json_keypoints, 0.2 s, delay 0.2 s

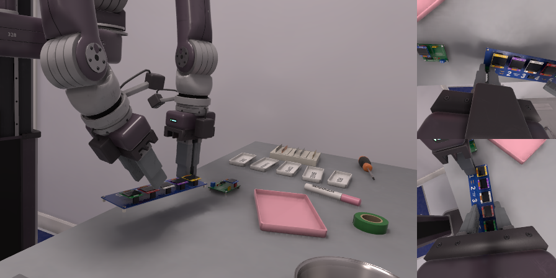R 447 -34 96, 6 61 -79, 99 -11 0, 36. L 431 98 71, 0 0 -100, -11 -99 0, 9. Camera 839 -476 284, -53 83 -20, 83 55 9
{"right": {"points": [439.1, -107.6, 190.9, 418.9, -31.2, 96.3, 474.9, -37.4, 96.1]}, "left": {"points": [431.2, 97.5, 190.6, 429.1, 83.5, 70.6, 432.2, 112.4, 70.7]}}

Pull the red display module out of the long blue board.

{"right": {"points": [439.8, -107.8, 174.8, 419.7, -31.4, 80.3, 475.7, -37.6, 80.1]}, "left": {"points": [431.2, 97.5, 190.7, 429.7, 87.8, 70.7, 431.9, 108.0, 70.7]}}
